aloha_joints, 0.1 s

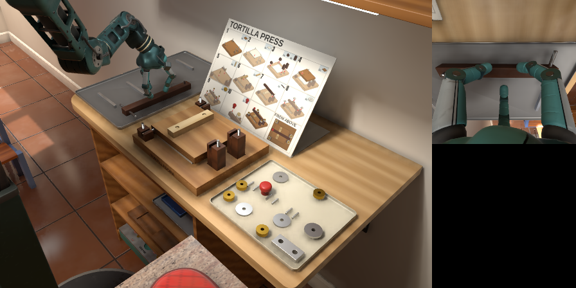R joints -32 23 70 -38 -77 -110, 523 188 60, 0 0 -100, -82 57 0, 53, tips 0 -34 152, 30 18 152, -30 17 153. Torso joints 839. Base. Camera -172 -780 723, 57 55 -61, 69 -72 -1
[-0.557, 0.408, 1.226, -0.657, -1.352, -1.924, 0.36, 0.000, -0.034, 0.152, 0.030, 0.018, 0.152, -0.030, 0.017, 0.153, 0.839, 0.000, 0.000, 0.000]

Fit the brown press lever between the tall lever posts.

[-0.559, 0.407, 1.222, -0.659, -1.348, -1.919, 0.36, 0.000, -0.034, 0.152, 0.030, 0.017, 0.152, -0.030, 0.017, 0.153, 0.839, 0.000, 0.000, 0.000]
